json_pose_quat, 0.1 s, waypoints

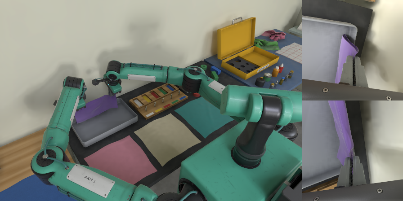R 811 58 977, 38 1 -93, 93 1 38, 3. L 807 253 977, 38 0 -92, 92 2 38, 2. Base. Camera -89 434 1748, 61 -44 -65, -59 -81 0
{"right": {"position": [0.811, 0.058, 0.977], "rotation": [0.135, 0.691, 0.696, 0.138], "gripper": 0.003}, "left": {"position": [0.807, 0.253, 0.977], "rotation": [0.140, 0.687, 0.700, 0.134], "gripper": 0.002}, "base": [0.000, 0.000, 0.000]}

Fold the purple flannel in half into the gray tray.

{"right": {"position": [0.795, 0.055, 0.966], "rotation": [0.132, 0.692, 0.697, 0.136], "gripper": 0.006}, "left": {"position": [0.795, 0.254, 0.968], "rotation": [0.138, 0.690, 0.699, 0.130], "gripper": 0.000}, "base": [0.000, 0.001, -0.001]}
